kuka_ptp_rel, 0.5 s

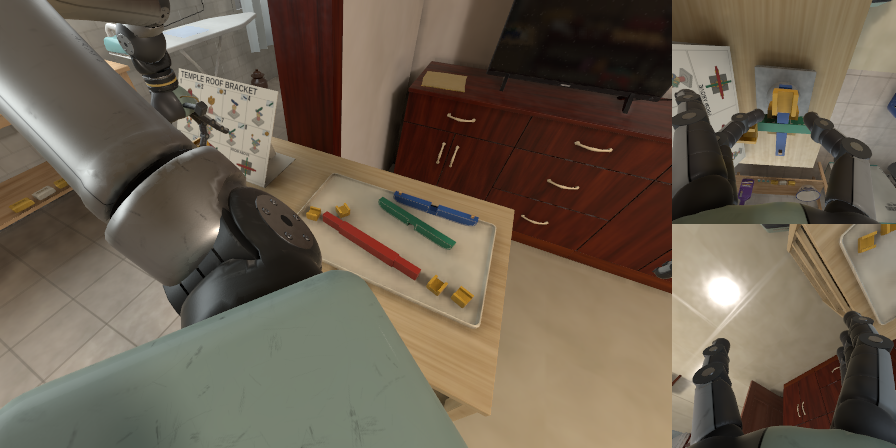R joints 132 -3 -127 69 -71 52 66, 590 -12 294, 0 0 -100, 0 100 0, 126, tips 0 -75 145, 23 74 147, 0 74 147, -23 74 147. L joints 40 140 -79 85 -66 38 84, 12 770 222, 1 1 -100, -80 -61 -2, 46, tips 0 33 145, 23 -95 135, 0 -31 146, -23 -103 129. Torso joints 675. Base. Head 65 48. Camera 86 75 600, 28 60 -75, 91 -42 0

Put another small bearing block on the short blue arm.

R: PTP_REL {A1 0.00, A2 -0.12, A3 -0.03, A4 -0.11, A5 -0.02, A6 0.07, A7 -0.01}
L: PTP_REL {A1 -8.02, A2 2.25, A3 6.37, A4 -3.97, A5 -3.75, A6 7.89, A7 -5.92}
L: GRIP(46.6)
L: SET_thumb({thumb_x 0.0, thumb_y 0.1, thumb_z -0.9})
L: SET_index({index_x 0.0, index_y -3.1, index_z -2.3})
